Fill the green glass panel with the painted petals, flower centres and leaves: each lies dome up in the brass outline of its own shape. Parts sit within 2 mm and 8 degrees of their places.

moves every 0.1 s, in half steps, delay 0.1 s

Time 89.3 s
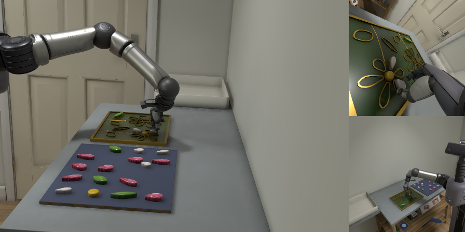C518 R490623602500600500470500596010t513524604i513555605m506537555r491535549e443543608

hold
hold
R498498498
hold
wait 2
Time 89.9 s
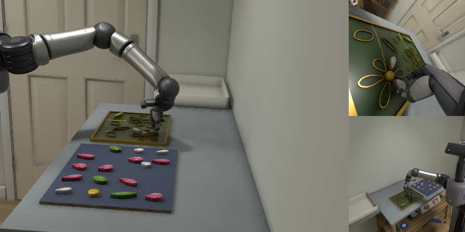C518 R490623602500600500470500596010t513524604i513555605m506537555r491535549e443543608

R498500498500502500500
R498502498
R498504500
R498504500
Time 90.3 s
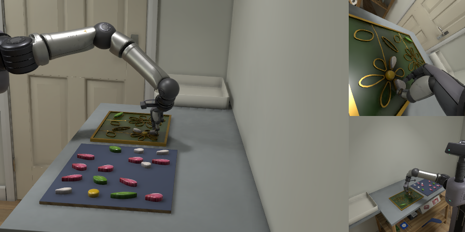C518 R491624602500600500471500596010t513524604i513555605m506537555r491535549e443543608

Rt500504499i500496499r500500501
Rt500501500i500499500r500500501
Rt500499500i500501500r500500499
Rt500498500i500502500r500500499
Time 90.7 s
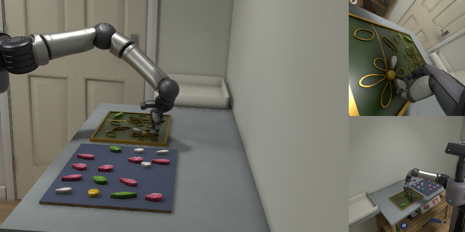C518 R491624602500600500471500596010t513524604i512556606m506537555r491535550e443543607

Rt500497500i500503500
Rt500497500
Rr500500501
Rm500499503r500499503
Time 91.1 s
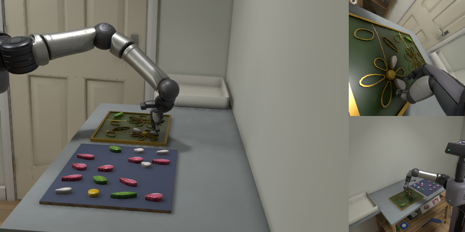C518 R491624602500600500471500596015t513521604i513559606m506537555r491535549e443544607

R498496500t500499500m500500505r500499504
R498484500r500499504
R498470500m500500502r500500504
R499464490m500500502
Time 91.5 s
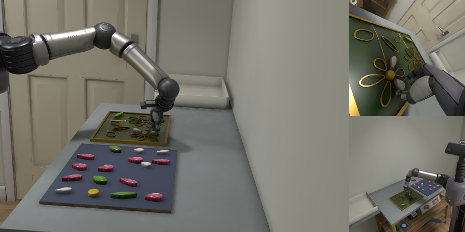C518 R491623602500600500471500596016t513520604i513559606m506537560r492534553e443543607

R503464474
R509472443500498500500
R516476413500496500500m499500501
R524486380
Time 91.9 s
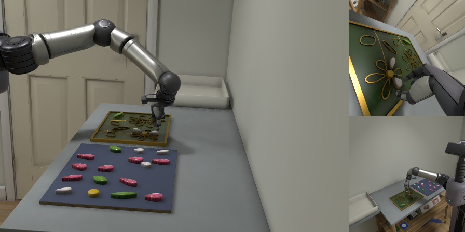C518 R492618596500600500471500596016t513520604i513559606m506537561r492534555e443540606

R528492358500496500500
R527502352498496500500
R526508360498496500500
R519512387
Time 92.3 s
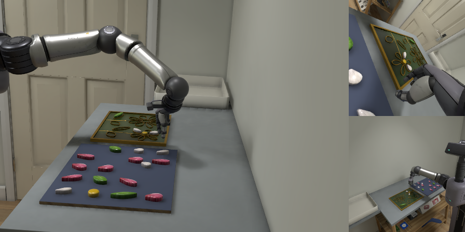C518 R497617572500600500468500595016t513520604i513559606m505537562r492534555e450544591

R514514415500498500500
R508514451
R503512476
hold
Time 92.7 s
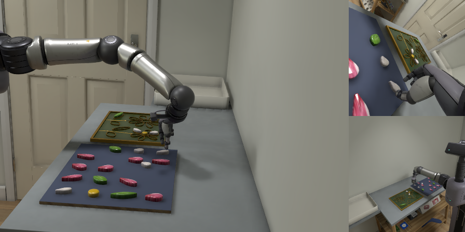C518 R499620558499600500467500594016t513520604i513559606m505537562r492534555e454550577

R498502500
hold
hold
R498508502t500502500i500496499
R500514502t501506499i501492498m500500499r500500499
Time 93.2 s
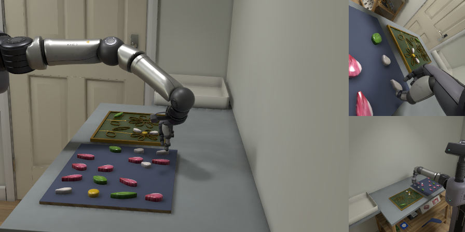C518 R500620557500600500467500594016t513520604i513559606m505537562r492534555e454551576

R500520502t500501500i500497500m501500500r500499500
R500518500t500505499i500496499m500500499r500500499
R498514500t499498501i499503501m500500501r500500501
R498508502t500502501i500498501
